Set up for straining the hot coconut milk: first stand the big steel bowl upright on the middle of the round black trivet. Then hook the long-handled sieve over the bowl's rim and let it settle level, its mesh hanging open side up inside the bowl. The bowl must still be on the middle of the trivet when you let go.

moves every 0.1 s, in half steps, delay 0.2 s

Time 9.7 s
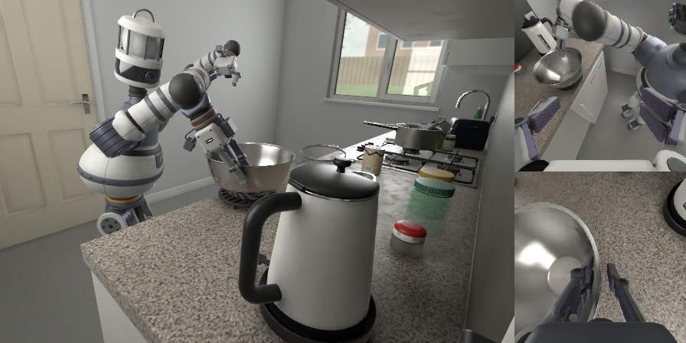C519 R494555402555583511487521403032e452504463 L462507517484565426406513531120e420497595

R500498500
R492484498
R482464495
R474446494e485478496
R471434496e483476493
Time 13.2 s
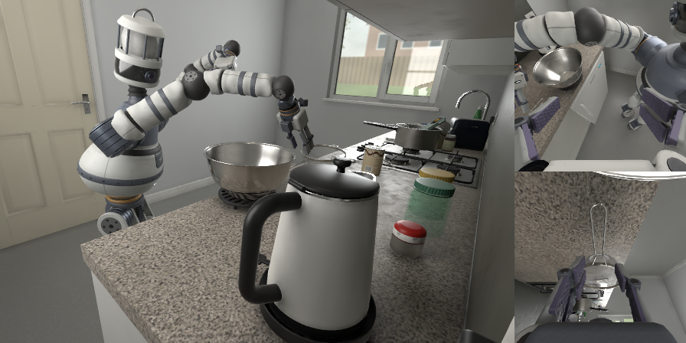C519 R541551474538581544425500566049e453507464 L462507517484565426406513531120e420496595

R500500500
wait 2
R507514507
R516528516
R520542522
R524546525
R525546526
R524544525
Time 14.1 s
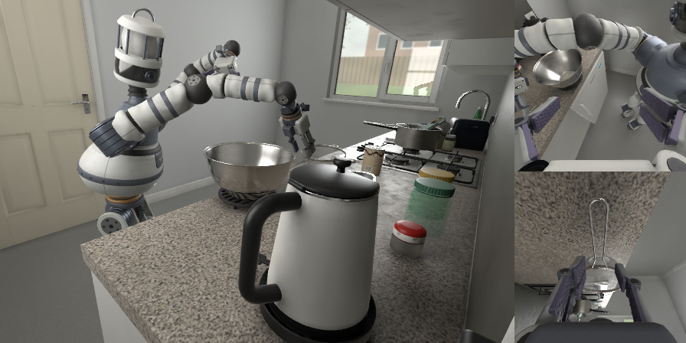C519 R544557477538582544425500566049e455511464 L462508517484565426406513531120e420496595

R520540522502498499500
R516530516
R508516509
hold
R501500502
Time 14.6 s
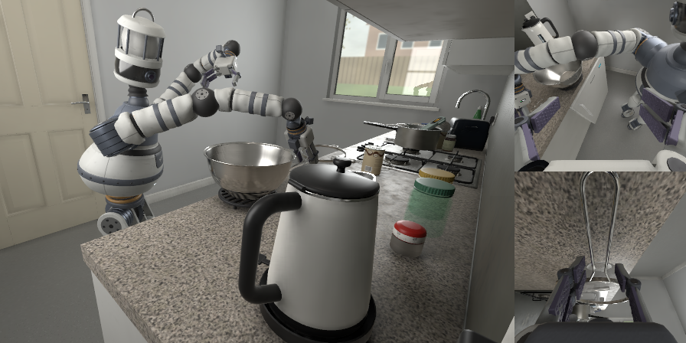C519 R549567483538581544424500565049e460520463 L462507517484565426406513531120e420496595

R500500500500500500460
R500500500500500500460
R500500500500500500460
hold
R500500500500500500466
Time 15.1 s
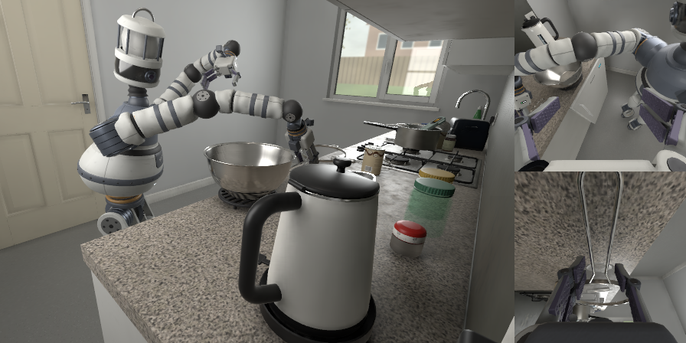C519 R549568484538581544424500565043e460520463 L462507517484565426406513531120e420496595

hold
R500498500
R500484500
R500464500
R499444498
R499438498
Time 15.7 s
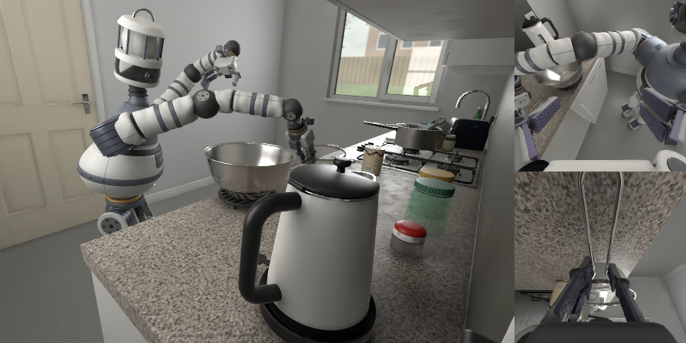C519 R549566484538581544424500565025e460520463 L462508517484565426406513531120e420496595

R499446498
R500462500
R500480500
hold
hold
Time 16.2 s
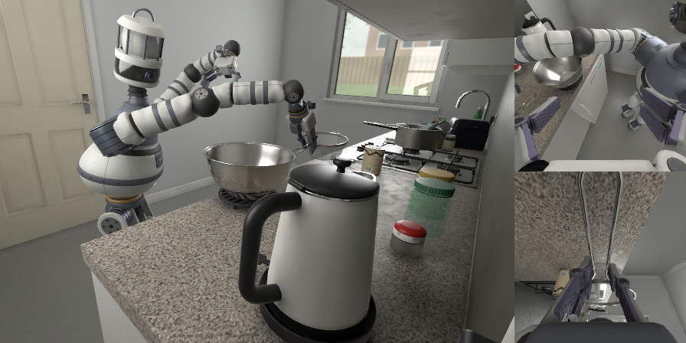C519 R549553483538582544424500565025e461519458 L462507517484565426406513531120e420496595

hold
R490484490500502500500
R478468479500504500500
R462446466498506501500
R450434456497508502500e455438524
R443426449498508504500
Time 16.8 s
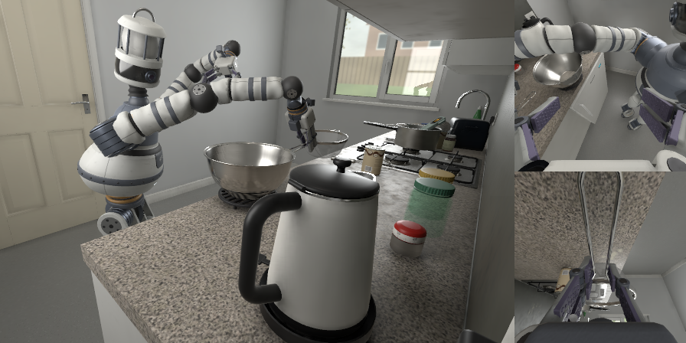C519 R546549480539581544425500566025e456510461 L462507517484565426406513531120e420496595

R442426448498508504500
R439430443498508504500
R435434441498508504500
R428442435498508504500
R427456434498508504500
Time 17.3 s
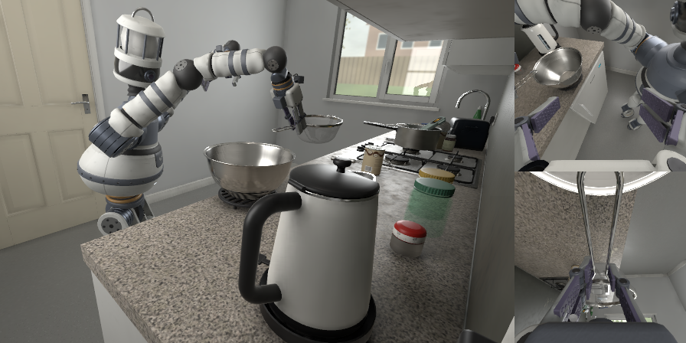C519 R533532469540583540430500571025e446498463 L462508517484565426406512531120e420496595

R424470429496510505500
R420482426496510505500e454470507
R417492426498508504500
R417500426498508504500
R418504423496508505500
